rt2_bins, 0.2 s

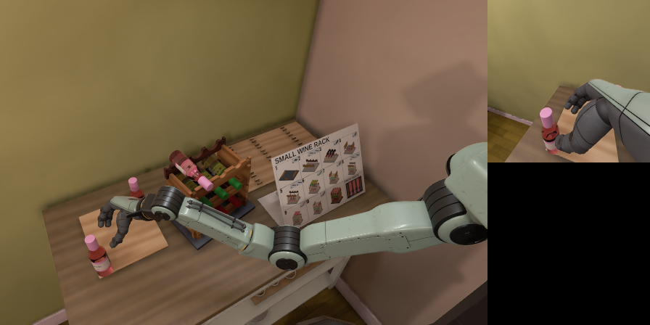R 430 766 182, -16 55 -82, 96 29 1, 60, tips 19 17 149, 31 96 150, 8 96 150, -13 49 79. Base. Camera -182 585 1012, 68 -24 -70, -28 -96 6

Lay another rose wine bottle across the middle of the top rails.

0 130 117 120 154 137 125 122 128 128 128 128 128 128 128 128 128 128 128 128 128 128 128
